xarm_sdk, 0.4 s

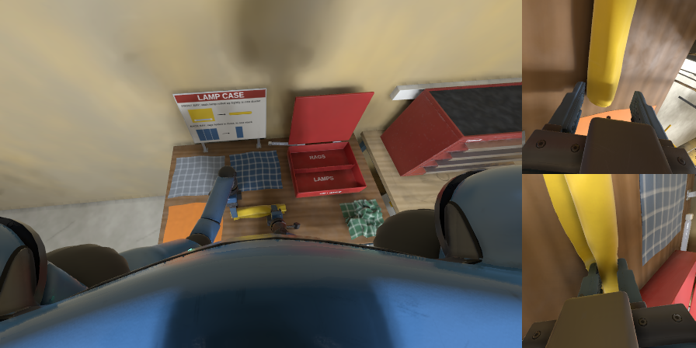R 331 -98 30, 71 0 -70, 70 0 71, 24. L 347 101 50, -46 -1 -89, -89 0 46, 64. Base. Head -6 63. Camera 93 -7 920, 45 -5 -89, -10 -99 0
right.set_servo_cartesian([330.9, -98.4, 29.7, 134.6, 0.1, 89.7])
right.set_gripper_position(222)
left.set_servo_cartesian([346.8, 101.0, 50.1, 152.8, -0.5, -89.5])
left.set_gripper_position(580)
base.move(0.0, 0.0, 0.0)
head.move(-5.8, 62.9)

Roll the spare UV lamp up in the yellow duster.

right.set_servo_cartesian([330.9, -98.3, 29.8, 134.6, 0.0, 89.7])
right.set_gripper_position(152)
left.set_servo_cartesian([343.1, 100.5, 36.1, 136.1, -0.2, -89.3])
left.set_gripper_position(507)
base.move(-0.2, 0.0, 0.0)
